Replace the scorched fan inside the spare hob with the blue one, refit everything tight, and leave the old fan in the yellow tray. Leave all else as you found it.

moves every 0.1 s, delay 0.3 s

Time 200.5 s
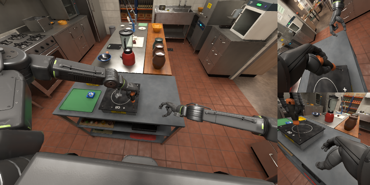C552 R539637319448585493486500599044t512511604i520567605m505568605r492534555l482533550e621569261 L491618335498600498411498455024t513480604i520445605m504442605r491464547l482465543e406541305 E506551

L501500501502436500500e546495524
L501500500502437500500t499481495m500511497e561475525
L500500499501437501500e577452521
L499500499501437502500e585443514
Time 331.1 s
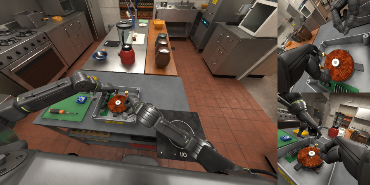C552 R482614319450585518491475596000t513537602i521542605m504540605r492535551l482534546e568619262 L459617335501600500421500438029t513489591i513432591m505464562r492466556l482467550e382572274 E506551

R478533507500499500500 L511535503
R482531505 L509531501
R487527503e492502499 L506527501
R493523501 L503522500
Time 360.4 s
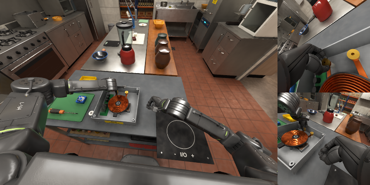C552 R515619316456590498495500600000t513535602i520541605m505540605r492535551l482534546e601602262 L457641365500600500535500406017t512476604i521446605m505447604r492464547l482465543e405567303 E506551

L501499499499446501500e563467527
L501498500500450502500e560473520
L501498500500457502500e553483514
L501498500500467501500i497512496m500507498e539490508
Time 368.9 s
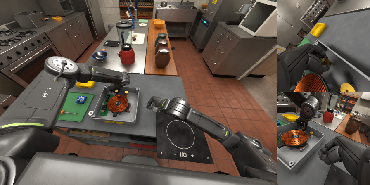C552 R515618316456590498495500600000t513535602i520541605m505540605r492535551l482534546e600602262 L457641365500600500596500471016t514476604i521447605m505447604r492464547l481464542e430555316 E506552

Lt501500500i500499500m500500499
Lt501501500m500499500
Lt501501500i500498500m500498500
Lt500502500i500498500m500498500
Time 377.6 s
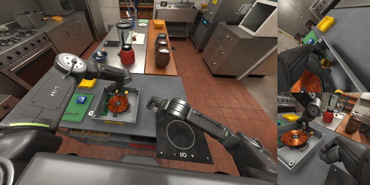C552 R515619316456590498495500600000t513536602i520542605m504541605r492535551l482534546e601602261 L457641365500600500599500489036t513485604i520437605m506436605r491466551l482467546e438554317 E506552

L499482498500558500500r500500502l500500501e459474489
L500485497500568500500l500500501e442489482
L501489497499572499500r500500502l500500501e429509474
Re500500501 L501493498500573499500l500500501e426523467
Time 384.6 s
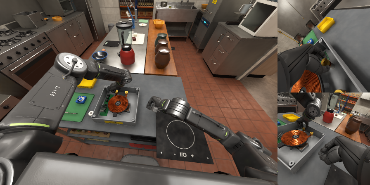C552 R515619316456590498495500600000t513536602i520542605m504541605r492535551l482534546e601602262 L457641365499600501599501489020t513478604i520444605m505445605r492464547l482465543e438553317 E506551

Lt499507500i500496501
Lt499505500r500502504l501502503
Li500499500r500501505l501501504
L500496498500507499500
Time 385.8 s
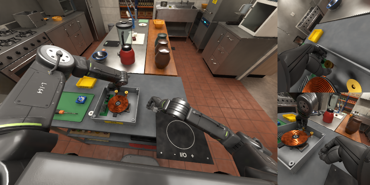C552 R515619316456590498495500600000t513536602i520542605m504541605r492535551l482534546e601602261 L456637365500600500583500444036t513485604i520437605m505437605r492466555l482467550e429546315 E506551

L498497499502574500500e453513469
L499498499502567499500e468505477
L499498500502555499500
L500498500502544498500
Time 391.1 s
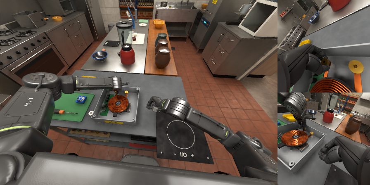C552 R515618316456590498495500600000t513536602i520542605m504541605r492535551l482534546e601602262 L457641365501600500563499423016t513475604i521446605m505446604r491464547l482465542e414564309 E506551

L500498499500463501500e544487510
L500498499500476500500
Lt502486496i498507498m500507498
Lt501496499i499502499m500502499
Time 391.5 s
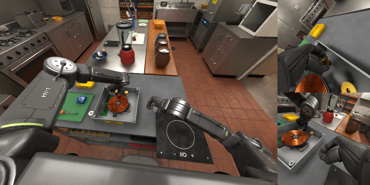C552 R515619316456590498495500600000t513536602i520542605m504541605r492535551l482534546e601602262 L457641365500600500595500468016t513475604i521446605m505446604r491464547l482465542e431555316 E506552

Rt501502500 L500499499t500501500i500499500m500499500
Lt500501500i500499500
Lt500501500i500498500m500498500
Lt500502500i500498500m500498500
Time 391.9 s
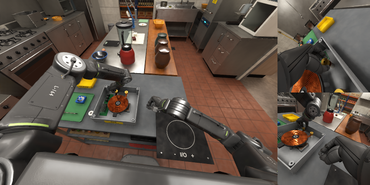C552 R515618316456590498495500600000t513536602i520542605m504541605r492535551l482534546e601602262 L457641365500600500599500489017t513476604i521445605m505446605r491464547l482465542e438553317 E506552

Lt500507500i500493500m500493500r500500501l500500501
Lt500507500i500493500m501491500r500500503l500501503
Li499495500m501494500r500501503l500502505
Lr500502506l500501503
L500498499500502500500
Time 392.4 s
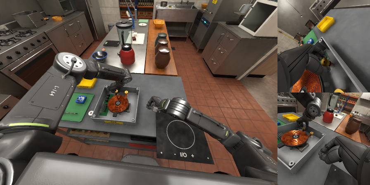C552 R515618316456590498495500600000t513536602i520542605m504541605r492535551l482534546e601602262 L457641365500600500599500489028t513481604i521440605m505441605r492464548l482465543e438553317 E506552

L500493499500512500500r500500503l501500501
L499487499500525500500r500500502
L499483499500543500500r500500502l500500501e477471495
L499483498500557500500l500500501e463471490
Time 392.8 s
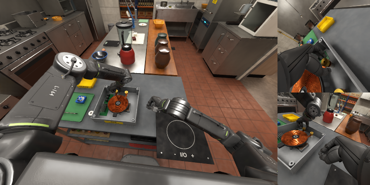C552 R515618316456590498495500600000t513536602i520542605m504541605r492535551l482534546e601602262 L457641365500600500599500488036t513485604i520437605m506436605r492466553l481466547e438553317 E506552

L500485497500567500500l500500501e444488483
L501489496500571500500l500500501e430506475
L501492497500573499500l500500501e425523468
L500495499501574499500l500500501e432524466
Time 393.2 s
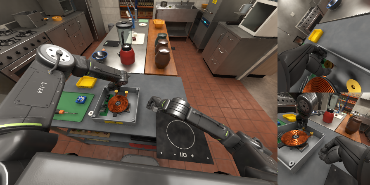C552 R515619316456590498495500600000t513536602i520542605m504541605r492535551l482534546e601602262 L457636365500600500583500444036t513485604i520437605m506436605r492466555l482467548e431546316 E506551

L498496500501574499500e445518466
L498497499502571500500e461509474
L498498499502561499500e476502483
L499498500502550499500
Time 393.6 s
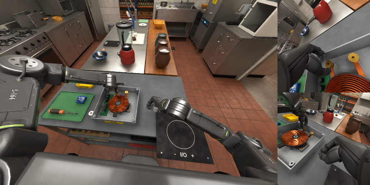C552 R515618316456590498495500600000t513536602i520542605m504541605r492535551l482534546e601602262 L458634364500600498516498401036t513485604i520437605m506436605r492466556l482467549e410549307 E506552

Re500499501 L500498501502542498500e502487501
L499498502502537499500e500500500
L500499503502537499500
L500501501501539499500e495538495
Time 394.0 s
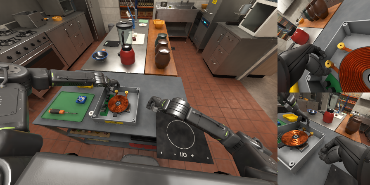C552 R515619316456590498495500600000t513536602i520542605m504541605r492535551l482534546e601602262 L457635364499600498451498413036t513485604i520437605m506436605r492466556l482467549e400551301 E506551

L500502499500542499500
L500505498500548499500
L501509498500557498500
L502513498500560498500
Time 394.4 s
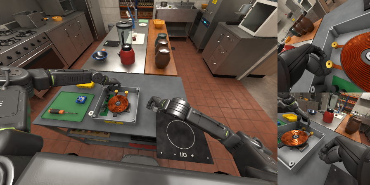C552 R515618316456590498495500600000t513536602i520542605m504541605r492535551l482534546e601602262 L457635365498600499420498440036t513485604i520437605m506436605r492466556l482467549e399553300 E506551

L502515498500555497500
L502513498501541498500
L502508498501524499500
hold
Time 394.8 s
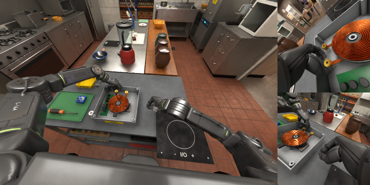C552 R515618316456590498495500600000t513536602i520542605m504541605r492535551l482534546e601602262 L457638365498600500400498495036t513485604i520437605m506436605r492466556l482467549e405566303 E506552

L500501498500504500500
hold
hold
hold
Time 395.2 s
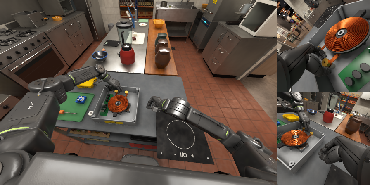C552 R515618316456590498495500600000t513536602i520542605m504541605r492535551l482534546e601602262 L457640365500600500403500523036t513485604i520437605m506436605r492466556l482467549e413571307 E506551

hold
Lt500495500i500505500m500505500l501501501
Lt500489500i500510500m500510500
Lt500494501i500506501m500506501
Lt500494499i500502500m500502499r500500499l500500499
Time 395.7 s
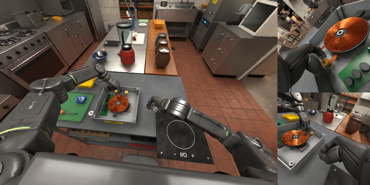C552 R515618316456590498495500600000t513536602i520542605m504541605r492535551l482534546e601602262 L457641365500600500403500523036t513485604i520437605m506436605r492466556l482467549e414571307 E506551

Lt501487497i499504499m499504498r500500497l500500498
Lt502482494i499507498m499507497
L501499498500496500500t501486496i499506498m500505498l501500498
L501498498500488500500t501486495i499506498m500506498r500500498l501499498e490495495
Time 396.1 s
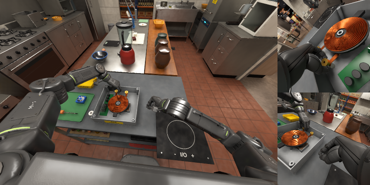C552 R515618316456590498495500600000t513536602i520542605m504541605r492535551l482534546e601602262 L457641365500600500403500523022t513478605i520444606m506443605r492466556l482467550e414571307 E506552

L501498498500477500500t501485495i499507498r500500498
L501498499500467500500t502484494r500500498l500500498
L501498499500458500500t502482494i499508498m500509498r500500498l500500498
L501498499501452500500t502481494i499509498r500500498e471483484
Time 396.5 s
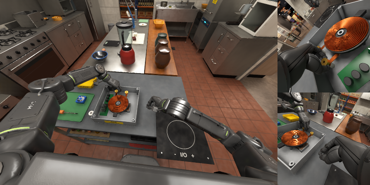C552 R515618316456590498495500600000t513536602i520542605m504541605r492535551l482534546e601602262 L457641365500600500402500519018t513475604i520445605m505444604r492466553l483467547e413571306 E506552

L501499499501451500500t502480493i499510497m500510497r500500498l500500498
L501499499501453499500r500500498l500499498
L501499499501456499500i498510497r500499498e496465503
L501499498500460498500e502466506
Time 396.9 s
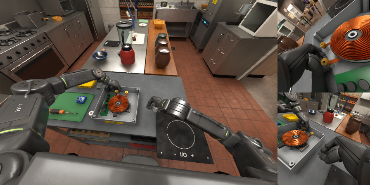C552 R515619316456590498495500600000t513536602i520542605m504541605r492535551l482534546e601602262 L457641365499600500402499478018t513475604i520445605m505445605r492466550l482467545e404568302 E506552

L502499498500463498500e501484503
L502499498500464498500e495506495
L501499498500460499500
L500499499501453499500t505480493r499499499l500499499
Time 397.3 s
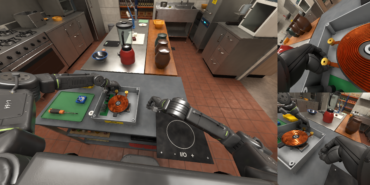C552 R515618316456590498495500600000t513536602i520542605m504541605r492535551l482534546e601602262 L457641365498600500425499434017t513475604i521445605m505445605r492466548l482466543e400557301 E506552

L500499501501448500500
L499499502501445500500t509482494m499511495
L499499502500444500500e522516514
L499499501500443500500e528509519
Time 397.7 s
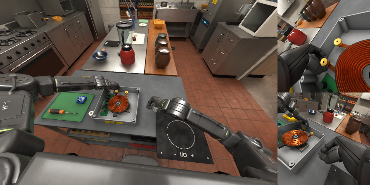C552 R515619316456590498495500600000t513536602i520542605m504541605r492535551l482534546e601602262 L457641364499600499458499409016t508473603i521446605m506443606r492465548l482466543e399561299 E506551

L500499500500444500500e534503523
L501499499500444501500e541495527
L501499499500444501500e547487529
L501500499499444501500e554475530
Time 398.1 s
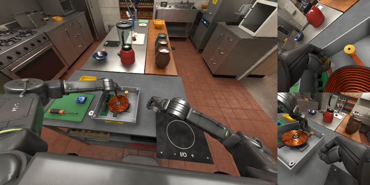C552 R515619316456590498495500600000t513536602i520542605m504541605r492535551l482534546e601602262 L457641365500600500517500401017t513475604i521445605m505445605r491465547l482465542e403566302 E506551

L500499499499445501500e560470529
L500499500499447502500e563468524
L500498500500452502500e558476518
L500498500500459501500e549484512
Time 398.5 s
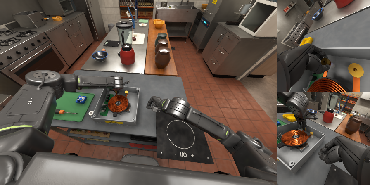C552 R515618316456590498495500600000t513536602i520542605m504541605r492535551l482534546e601602262 L457641365501600500570499429017t513475604i521445605m505445604r491465547l482465542e417563310 E506552

L500498500500470501500
Lt503482494i498509497r500499500
Lt502492498i499504499m500504499
Lt501500500i500499500m500500499r500501500
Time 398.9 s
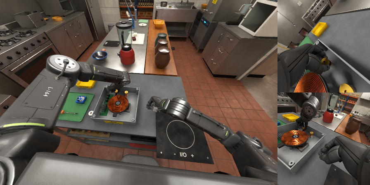C552 R515618316456590498495500600000t513536602i520542605m504541605r492535551l482534546e601602262 L457641365500600500597500474017t513475604i521445605m505445604r491465547l482465542e433554317 E506552

Lt501501500m500499500r500501500
Lt501501500i500498500m500498500
Lt501501500i500497500m500498500
L500500498t501503500i500496500m500496500
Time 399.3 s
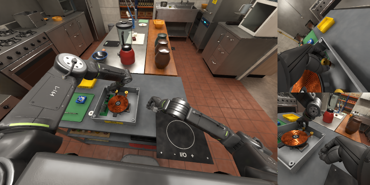C552 R515619316456590498495500600000t513536602i520542605m504541605r492535551l482534546e601602262 L457641365500600500599500489019t512476604i521445605m505444605r491464547l482465542e438554317 E506551

Lt501508500i500493500m500493500r500500501l501502502
Lt500507500r500501505l500502505
Li499496500m500497500l500501503
Ll500501505
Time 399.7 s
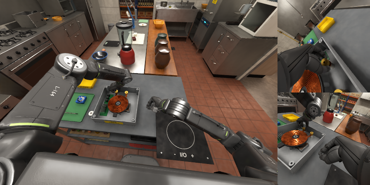C552 R515619316456590498495500600000t513536602i520542605m504541605r492535551l482534546e601602262 L457641365500600500599500489024t513478605i521442605m505442605r491465547l482465542e438554317 E506551

Lr500500502
Lr500500502l501500503
L500495498500508500500
Re501500501 L499489498500519500500r500500502l500500501e491483499
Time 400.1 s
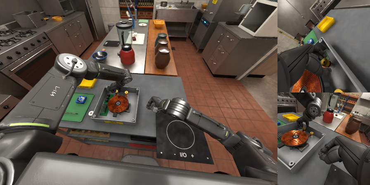C552 R515619316456590498495500600000t513536602i520542605m504541605r492535551l482534546e601602262 L457641365500600500599500489036t513485605i520437605m505436605r491466552l482467546e438554317 E506552

L499484499500536500500l500500501e481472496
L499482499500552499500r500500502e469468492
L500484498500564499500e450481486
L500487497499570499500e433501478
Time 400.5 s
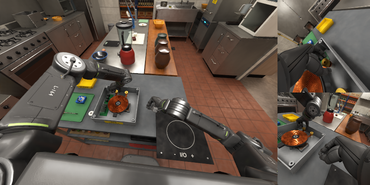C552 R515619316456590498495500600000t513536602i520542605m504541605r492535551l482534546e601602262 L457640365500600500598500482036t513485605i520436605m505436605r491466554l482467549e437552317 E506551

L501491497500573499500e426518471
L500494498501573499500e427525465
L499496499502574500500e440520466
L498497499502573500500e454513470
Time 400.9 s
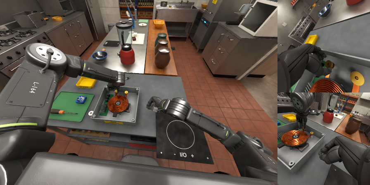C552 R515619316456590498495500600000t513536602i520542605m504541605r492535551l482534546e601601262 L457635365500600499569499427036t513485605i520436605m505436605r492466556l482467550e423545314 E506551

L498498499502566500500e469506478
L499498500502554499500
L499498501502544498500
L499498502501538498500e504492503
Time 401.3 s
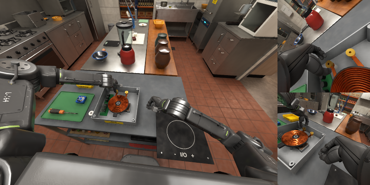C552 R515618316456590498495500600000t513536602i520542605m504541605r492535551l482534546e602601262 L458634364499600498494498400036t513485605i520436605m505436605r492466556l482467550e404550304 E506551

L499498503501537499500
L500500502502539499500e493532493
L501501500501541499500
L500503499501544499500
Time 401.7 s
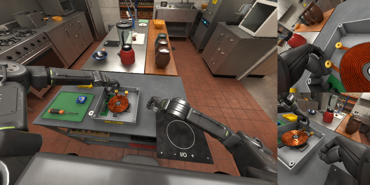C552 R515619316456590498495500600000t513536602i520542605m504541605r492535551l482534546e601602262 L457634364499600499442498419036t513485605i520436605m505436605r491466556l482467550e400548301 E506552

L500507498500553499500
L501512498500560498500
L502515498500558497500
L503515498500548497500
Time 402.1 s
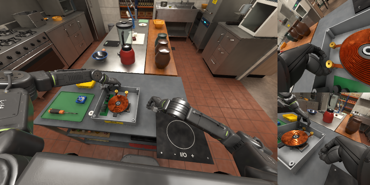C552 R515619316456590498495500600000t513536602i520542605m504541605r492535551l482534546e601601262 L457635365498600499413498451036t513485605i520436605m505436605r492466556l482467550e399558300 E506552

L502511497500531498500
hold
hold
hold
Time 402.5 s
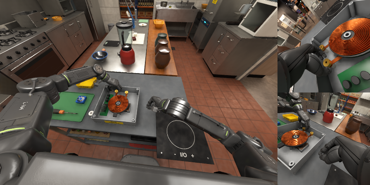C552 R515619316456590498495500600000t513536602i520542605m504541605r492535551l482534546e601601262 L457639365500600500400500510036t513485605i520436605m505436605r492466556l482467550e410569305 E506552

hold
hold
Lt500496500i500503500m500503500
Lt500491500i500508500m500508500
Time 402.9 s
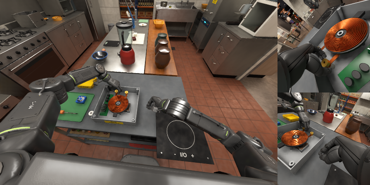C552 R515618316456590498495500600000t513536602i520542605m504541605r492535551l482534546e601602262 L457641365501600500403501523036t513485605i520436605m505436605r492466556l482467550e414571307 E506552

Lt500496500i500505501m500504501
L500499499t500493499i500503500m500503500r500500499l500500499
Rt500501499 Lt499499500i500502500m500502500r501500500l501500500
Lt499496500i500506500m500505500r501500500
Lt499502500i500505500r500500501
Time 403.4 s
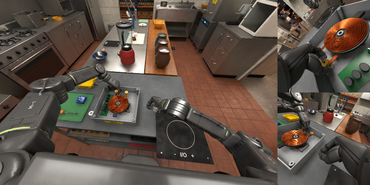C552 R515619316456590498495500600000t513536602i520542605m504541605r492535551l482534546e601601262 L457641365500600500403500523025t513479605i520442605m505442605r491466556l482467550e414571307 E506551

Lt500498500i500501500m500501500r499500500
Lt501489497i499504498m500504498r499500499l500500499
Lt502480494i499507497m500507496r500500497l500500498
Rt501502500 Lt502478492i499510497m500509496
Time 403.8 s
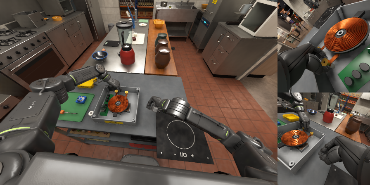C552 R515619316456590498495500600000t513536602i520542605m504541605r492535551l482534546e601601262 L457641365500600500403500523020t513478605i520445606m505444606r492466556l483467550e414571307 E506551

Ll500500498
Lt502479493i498510497m499510496r500500498l501500498
Lr500500498
Lr500500498l500500498
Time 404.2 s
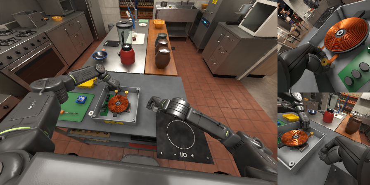C552 R515619316456590498495500600000t513536602i520542605m504541605r492535551l482534546e601601262 L457641365500600500403500523017t513475604i520446605m506445605r492466553l482467548e414571307 E506551

hold
Lr500500498l500500498
L501499499501498500500
L501499499501492500500
L501499499500483500500r500499498l500499499
L501499499500473500500e478493489
L501499499500465500500
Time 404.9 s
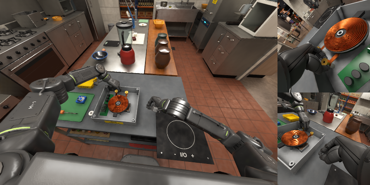C552 R515619316456590498495500600000t513536602i520542605m504541605r492535551l482534546e601601262 L457641365500600500403500523017t513475604i520446605m505445605r492466550l482467545e414571307 E506552

L500499499500459500500
L500499499500454500500t501479492r499499499l500499499
L500499499501452500500e480475491
L501499499501452500500
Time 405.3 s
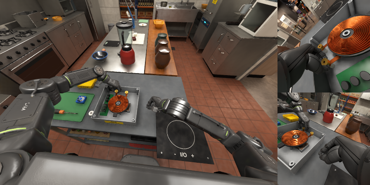C552 R515619316456590498495500600000t513536602i520542605m504541605r492535551l482534546e601602262 L457641365500600500400500498017t513475604i520446605m505445605r492466548l482466544e408569304 E506551

L501499499501455499500
L501499498500459498500e500474503
L501499498500461498500
L501499498500458498500
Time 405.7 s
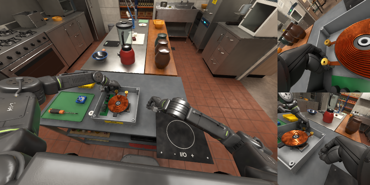C552 R515619316456590498495500600000t513536602i520542605m504541605r492535551l482534546e601602262 L457641365498600500414498449017t513475604i520446605m505445605r491465547l482465543e400562301 E506551

L500498499501454499500
L499498501502450500500
L499498502502449500500t505482494i499510497r500499499
L499499502501449500500
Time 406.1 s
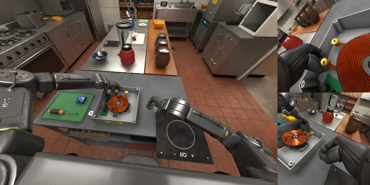C552 R515619316456590498495500600000t513536602i520542605m504541605r492535551l482534546e601601262 L457641364499600498444498417017t511474604i520446605m505444605r491465547l482465543e399557300 E506551

L499499502500449500500e522513514
L499498501500449500500m500513494
L499498499500450500500t503480493m500511496e530506519
L500499499500450500500e535498522
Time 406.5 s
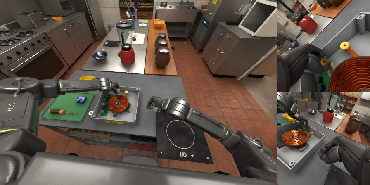C552 R515618316456590498495500600000t513536602i520542605m504541605r492535551l482534546e601602262 L457641365500600500494500400017t512474604i520446605m505444605r491464547l482465543e400564300 E506552

L500499499500451500500e540487525
L500499498500451501500e548474528
L500499498500451501500e555467528
L499498499500451501500e559467525
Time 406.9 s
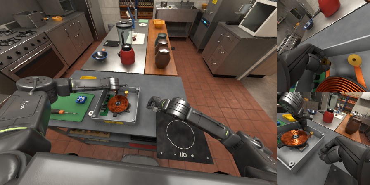C552 R515619316456590498495500600000t513536602i520542605m504541605r492535551l482534546e601602262 L457641365501600499548499412017t513475604i520447605m505445605r491464547l482465543e409567306 E506551

L499498499500451501500e558473519
L499498499500453501500e555482514
L499498499500458501500t500480493e548489509
L500498499500465501500e541493505
